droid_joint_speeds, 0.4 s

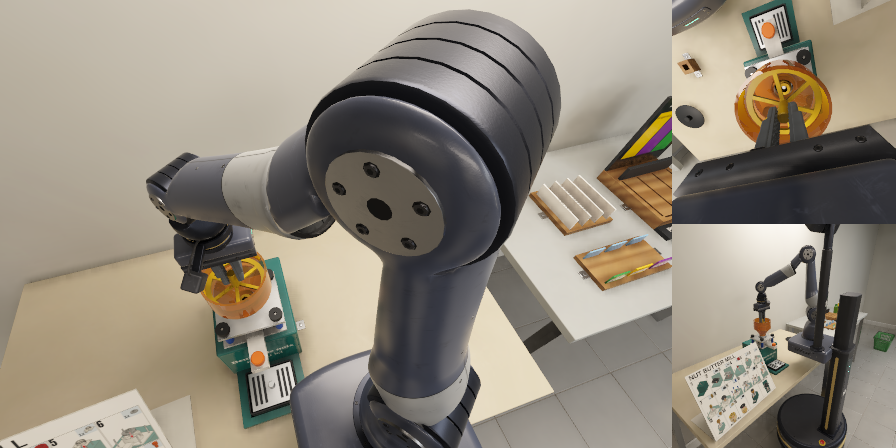R joints -39 17 103 0 60 39, 338 224 328, 0 0 -100, -1 100 0, 15. Torso joints 592. Base. Head -17 53. Camera 12 132 850, 58 -18 -79, -30 -96 0

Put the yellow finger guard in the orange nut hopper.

[0.00, 0.08, 0.06, 0.00, -0.14, 0.00, 0.91, 0.000, 0.000, 0.000, 0.000, 0.00, 0.00]
